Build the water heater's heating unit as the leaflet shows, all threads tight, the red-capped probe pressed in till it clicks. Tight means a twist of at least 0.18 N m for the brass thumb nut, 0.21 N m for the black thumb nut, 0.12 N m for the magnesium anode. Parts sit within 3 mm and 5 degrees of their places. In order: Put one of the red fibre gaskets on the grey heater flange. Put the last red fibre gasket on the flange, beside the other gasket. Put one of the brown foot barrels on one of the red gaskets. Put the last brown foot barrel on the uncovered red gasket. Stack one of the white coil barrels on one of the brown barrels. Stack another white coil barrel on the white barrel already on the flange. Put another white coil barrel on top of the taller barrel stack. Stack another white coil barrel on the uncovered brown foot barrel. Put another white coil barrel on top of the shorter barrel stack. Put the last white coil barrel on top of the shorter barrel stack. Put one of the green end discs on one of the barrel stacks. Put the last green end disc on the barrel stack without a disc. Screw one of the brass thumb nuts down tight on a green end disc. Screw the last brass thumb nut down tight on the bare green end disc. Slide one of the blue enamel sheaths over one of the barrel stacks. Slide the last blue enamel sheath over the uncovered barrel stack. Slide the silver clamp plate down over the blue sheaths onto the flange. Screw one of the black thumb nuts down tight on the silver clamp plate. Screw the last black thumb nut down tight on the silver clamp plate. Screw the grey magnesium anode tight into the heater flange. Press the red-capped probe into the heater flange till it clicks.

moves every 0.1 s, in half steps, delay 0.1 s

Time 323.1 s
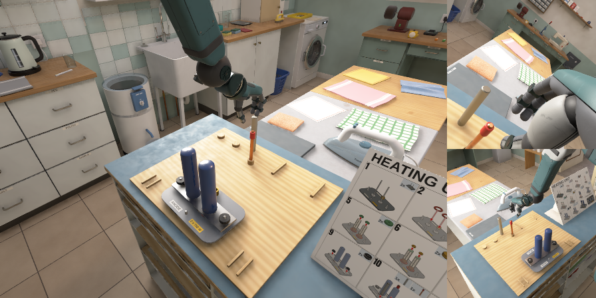C537 R519592416509598519575481563032t515523625i523570626m506571625e463469352

R517532595500480485500
R514526578499484487500
R511520556500490490500
R507508529501494494500
R501502511
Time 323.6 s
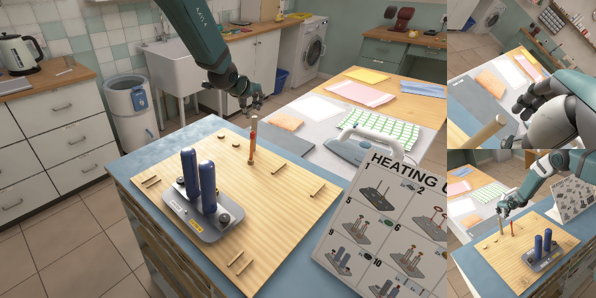C537 R523599436516597519564475573033t515523625i523570626m506571625e462487359

hold
hold
R512518519
R522538536
R517550531
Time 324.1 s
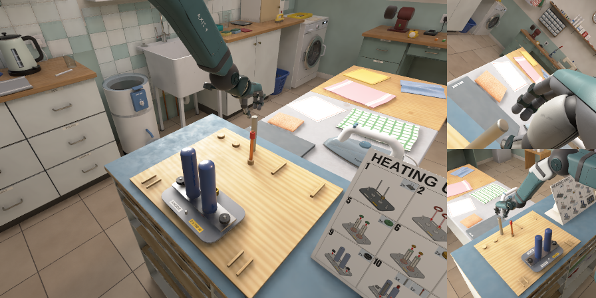C537 R524602439517597519563474573033t515523625i523570626m506571625e462491360

R509548515
R501530502
hold
hold
Rt500507500i500494500m500496500
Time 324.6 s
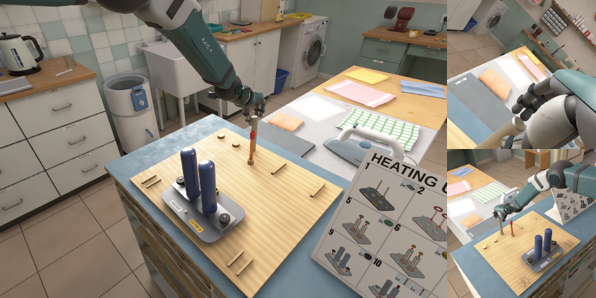C537 R526610442517597520563474573033t515523625i523570626m506571625e462504360

hold
Rt500506500i500494500m500495501
Rt500505500i500494500m500495501
Rt500505500i500494500m500495500
Rt500501499i500493499m500494499
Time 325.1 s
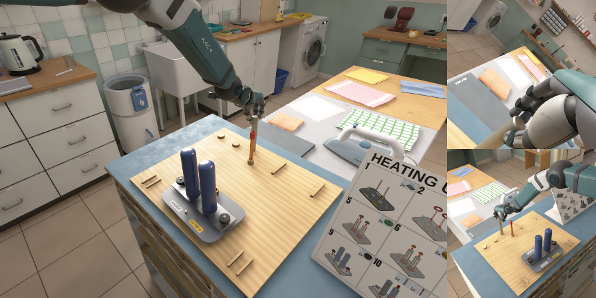C537 R526610442517597520563474573018t515530625i524562626m506565626e462504360

Rt501503499i500497499m500498499
Rt501509497i499496498m500497498
Rt502516496i499496498m500496498
Rt502516496i499494498m500494498
Ri499493498
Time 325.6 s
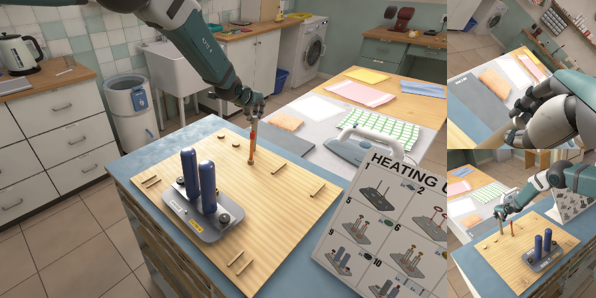C537 R526610442517597520563474573015t515532624i524561625m506563625e462504360

Rt501513496
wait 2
R500480500
R493460496
R466456481500498500500
R437462464500496500500
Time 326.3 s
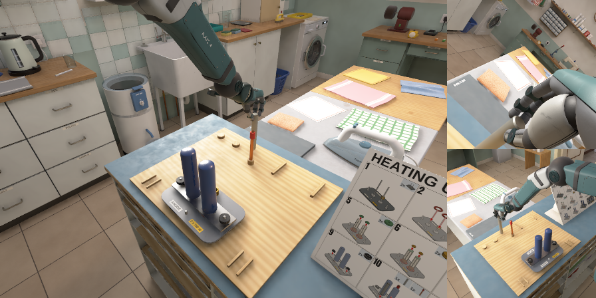C537 R526606441517597520563474573015t515532624i524560626m506563626e462499361

R417468452498494500500
R410470447498494501500
R407474442498494501500
R410476440498494501500
R410478438498494501500
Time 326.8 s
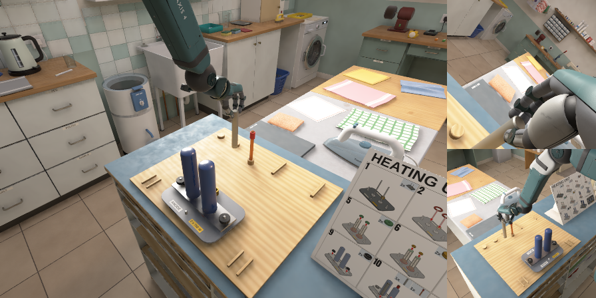C537 R506597429516597520559474576015t515532624i524560626m506563626e457477360

R411480436497494503500
R414482431497494503500
R415484427498494501500
R418486426
R420490424500496502500
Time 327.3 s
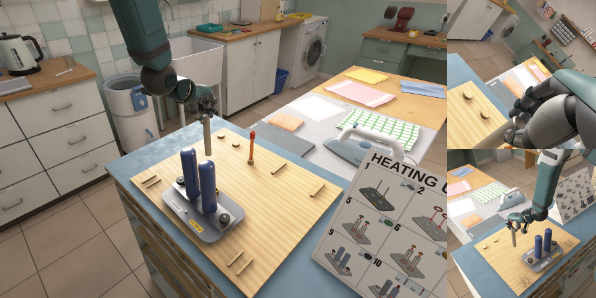C537 R483592412514597519555476580015t515532624i524560626m506563626e450462358

R425494419498496501500
R431496415
R443500407498502501500
R459506401497506503500
R483514397497512503500
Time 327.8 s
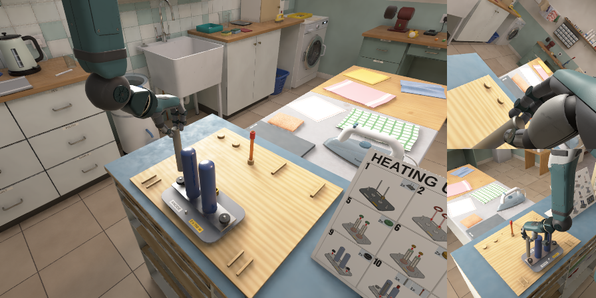C537 R465590390513597519554477581015t515532624i524560626m506563626e447457357

R507520397498520501500
R532526403498526501500
R550528414498528501500
R552524433498526501500
R545518453498520500500
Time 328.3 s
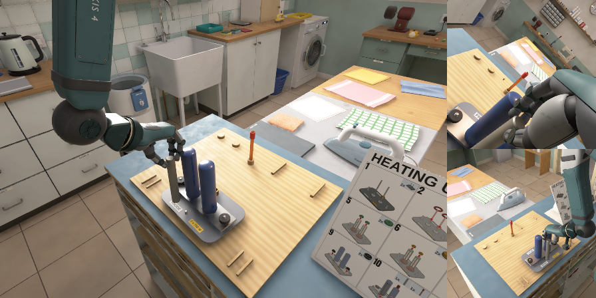C537 R468596364514598515568479570015t515532624i524560626m506563626e460465351

R527508476
R511502490500504500500
hold
R502500499500500500500
R500500502
